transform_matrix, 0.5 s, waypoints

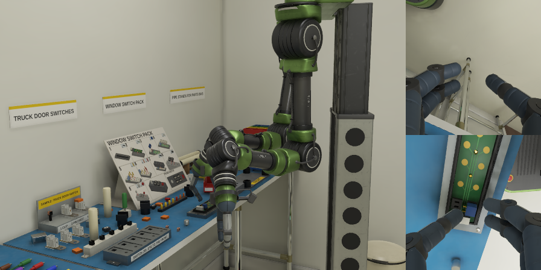R 401 90 56, -3 -6 -100, -100 -2 3, 25, tips 0 -21 145, 12 20 147, -12 21 147. L 271 521 73, 0 0 -100, -22 98 0, 29, tips 0 24 145, 12 -23 146, -12 -23 146. Base. Camera 125 1670 545, 17 -97 -16, -98 -17 -1
right matrix: 0.018 -0.999 -0.027 0.401 -0.998 -0.016 -0.064 0.090 0.064 0.028 -0.998 0.056; gripper: 0.025; thumb: 0.000 -0.021 0.145; index: 0.012 0.020 0.147; middle: -0.012 0.021 0.147
left matrix: -0.975 -0.222 0.002 0.271 -0.222 0.975 -0.002 0.521 -0.002 -0.002 -1.000 0.073; gripper: 0.029; thumb: 0.000 0.024 0.145; index: 0.012 -0.023 0.146; middle: -0.012 -0.023 0.146
base: 0.000 0.000 0.000

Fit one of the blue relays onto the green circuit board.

right matrix: 0.074 -0.997 0.000 0.408 -0.994 -0.073 -0.075 0.087 0.075 0.005 -0.997 0.051; thumb: 0.000 -0.022 0.145; index: 0.012 0.021 0.147
left matrix: -0.975 -0.222 0.002 0.271 -0.222 0.975 -0.002 0.521 -0.001 -0.002 -1.000 0.073
